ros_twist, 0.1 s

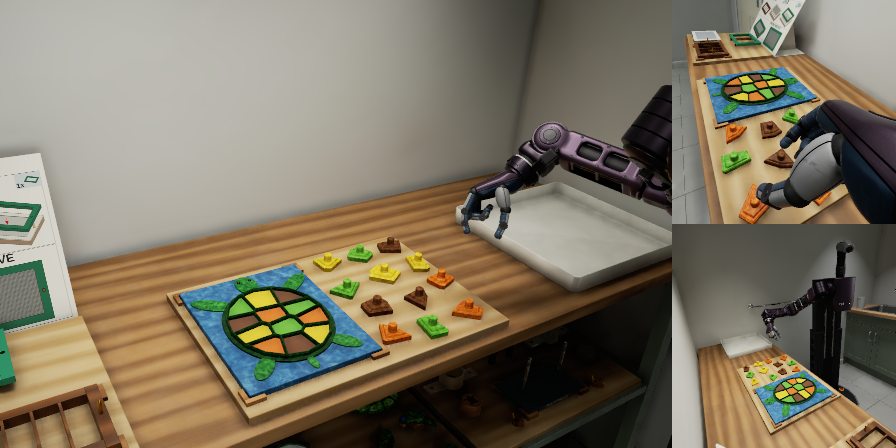R 88 -489 173, 32 47 -83, 83 -56 0, 27, tips 13 11 105, 13 65 105, 5 37 63, -8 34 55, -18 32 50. Base. Camera 684 374 679, -31 -84 -45, -94 33 4

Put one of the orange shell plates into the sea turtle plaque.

twist: {linear: {x: 0.021, y: 0.007, z: -0.056}, angular: {x: 0.01, y: -0.02, z: 0.18}}
gripper: {position: 0.016}
thumb: {thumb_x: 0.000, thumb_y: 0.010, thumb_z: 0.001}
index: {index_x: 0.000, index_y: 0.019, index_z: 0.001}
middle: {middle_x: 0.000, middle_y: 0.000, middle_z: 0.000}
ring: {ring_x: 0.000, ring_y: 0.000, ring_z: 0.000}
little: {little_x: 0.000, little_y: 0.000, little_z: 0.000}
cmd_vel: {linear: {x: 0.000, y: 0.000}, angular: {z: 0.00}}
